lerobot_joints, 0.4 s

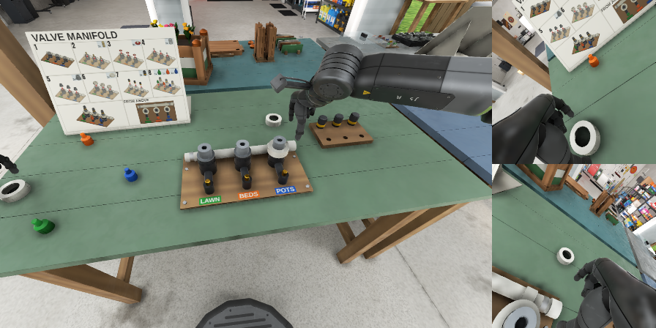R joints 121 44 -111 102 -108 64 -114, 577 -198 94, -1 0 -100, 100 -5 -1, 49, tips 15 3 124, 15 90 125, 6 43 74, -10 40 66, -21 39 59. L joints 89 90 -81 91 84 -55 9, 477 559 44, 0 0 -100, -99 -10 0, 49, tips 15 -3 124, 15 -90 125, 7 -43 74, -10 -40 66, -22 -39 60. Torso joints 207. Base. Head -6 41. Camera 139 -8 440, 66 -8 -75, -10 -100 1
{"right_j1.pos": 120.9, "right_j2.pos": 44.3, "right_j3.pos": -111.2, "right_j4.pos": 101.6, "right_j5.pos": -107.8, "right_j6.pos": 64.1, "right_j7.pos": -114.1, "right_grip.pos": 51, "right_thumb_x.pos": 14.7, "right_thumb_y.pos": 2.9, "right_thumb_z.pos": 124.1, "right_index_x.pos": 15.1, "right_index_y.pos": 90.3, "right_index_z.pos": 125.4, "right_middle_x.pos": 6.2, "right_middle_y.pos": 43.4, "right_middle_z.pos": 73.7, "right_ring_x.pos": -9.5, "right_ring_y.pos": 39.7, "right_ring_z.pos": 66.0, "right_little_x.pos": -21.0, "right_little_y.pos": 38.5, "right_little_z.pos": 59.1, "left_j1.pos": 89.5, "left_j2.pos": 89.7, "left_j3.pos": -80.5, "left_j4.pos": 91.3, "left_j5.pos": 84.4, "left_j6.pos": -55.1, "left_j7.pos": 9.2, "left_grip.pos": 51, "left_thumb_x.pos": 14.7, "left_thumb_y.pos": -2.8, "left_thumb_z.pos": 124.3, "left_index_x.pos": 14.7, "left_index_y.pos": -90.2, "left_index_z.pos": 125.4, "left_middle_x.pos": 6.6, "left_middle_y.pos": -43.2, "left_middle_z.pos": 73.8, "left_ring_x.pos": -9.9, "left_ring_y.pos": -40.1, "left_ring_z.pos": 66.0, "left_little_x.pos": -21.6, "left_little_y.pos": -39.3, "left_little_z.pos": 59.7, "t1.pos": 207.3, "forward.pos": 0.0, "left.pos": 0.0, "turn_left.pos": 0.0, "pan.pos": -5.7, "tilt.pos": 41.2}

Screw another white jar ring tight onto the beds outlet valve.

{"right_j1.pos": 113.0, "right_j2.pos": 33.2, "right_j3.pos": -109.2, "right_j4.pos": 77.7, "right_j5.pos": -104.0, "right_j6.pos": 57.1, "right_j7.pos": -127.0, "right_grip.pos": 51, "right_thumb_x.pos": 14.5, "right_thumb_y.pos": 2.8, "right_thumb_z.pos": 124.1, "right_index_x.pos": 15.2, "right_index_y.pos": 90.0, "right_index_z.pos": 125.1, "right_middle_x.pos": 6.3, "right_middle_y.pos": 43.4, "right_middle_z.pos": 73.9, "right_ring_x.pos": -9.6, "right_ring_y.pos": 39.7, "right_ring_z.pos": 66.1, "right_little_x.pos": -20.8, "right_little_y.pos": 38.5, "right_little_z.pos": 58.8, "left_j1.pos": 89.5, "left_j2.pos": 89.7, "left_j3.pos": -80.5, "left_j4.pos": 91.4, "left_j5.pos": 84.4, "left_j6.pos": -55.1, "left_j7.pos": 9.3, "left_grip.pos": 51, "left_thumb_x.pos": 14.8, "left_thumb_y.pos": -2.9, "left_thumb_z.pos": 124.3, "left_index_x.pos": 14.7, "left_index_y.pos": -90.3, "left_index_z.pos": 125.4, "left_middle_x.pos": 6.6, "left_middle_y.pos": -43.2, "left_middle_z.pos": 73.9, "left_ring_x.pos": -9.9, "left_ring_y.pos": -40.1, "left_ring_z.pos": 65.9, "left_little_x.pos": -21.4, "left_little_y.pos": -39.4, "left_little_z.pos": 59.7, "t1.pos": 207.5, "forward.pos": 0.1, "left.pos": 0.2, "turn_left.pos": 0.0, "pan.pos": -5.7, "tilt.pos": 41.2}
